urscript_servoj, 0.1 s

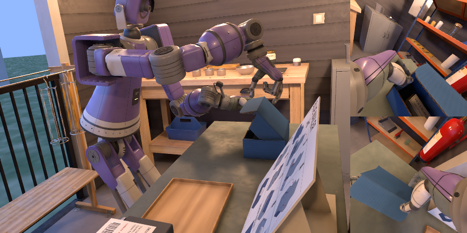R joints 106 21 -73 75 68 -91 48, 583 -55 202, -32 0 -95, 95 5 -32, 40, tips 15 9 124, 15 85 125, 6 43 74, -10 40 66. L joints 32 15 -37 115 -39 -73 130, 548 94 102, 83 -36 -42, -40 -92 0, 0, tips 15 -40 124, 16 -55 125, 7 -45 62, -10 -43 56. Torso joints 469. Base. Camera 763 -1093 468, -43 86 -28, 90 41 -11
servoj([1.8501, 0.3704, -1.2679, 1.3128, 1.1834, -1.5828, 0.8343]) # right
rq_move(149) # right
set_thumb([0.015, 0.009, 0.124]) # right
set_index([0.015, 0.085, 0.125]) # right
set_middle([0.006, 0.043, 0.074]) # right
set_ring([-0.010, 0.040, 0.066]) # right
servoj([0.5659, 0.2566, -0.6460, 2.0045, -0.6729, -1.2687, 2.2759]) # left
rq_move(255) # left
set_thumb([0.015, -0.040, 0.124]) # left
set_index([0.016, -0.055, 0.125]) # left
set_middle([0.007, -0.045, 0.062]) # left
set_ring([-0.010, -0.043, 0.056]) # left
set_torso([0.469])
set_base([0.000, 0.000, 0.0000])

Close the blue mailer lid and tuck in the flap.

servoj([1.8612, 0.3387, -1.2766, 1.2625, 1.1857, -1.5918, 0.7973]) # right
rq_move(148) # right
servoj([0.5665, 0.2578, -0.6468, 2.0037, -0.6681, -1.2660, 2.2742]) # left
set_thumb([0.014, -0.052, 0.120]) # left
set_index([0.018, -0.043, 0.121]) # left
set_base([0.000, 0.000, 0.0002])
